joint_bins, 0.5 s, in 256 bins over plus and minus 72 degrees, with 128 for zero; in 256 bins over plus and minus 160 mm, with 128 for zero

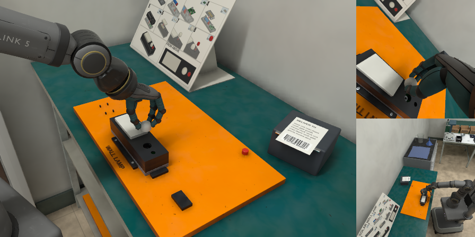R joints 32 -15 12 132 8 26 -6, 410 -105 99, 0 1 -100, 94 -33 0, 17, tips 12 23 104, 18 52 105, 3 53 105. Torso joints 417. Camera 11 -481 499, 66 48 -58, 60 -80 3

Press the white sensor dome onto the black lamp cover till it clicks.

126 128 121 133 133 124 118 6 128 124 129 128 130 129 128 128 128 128
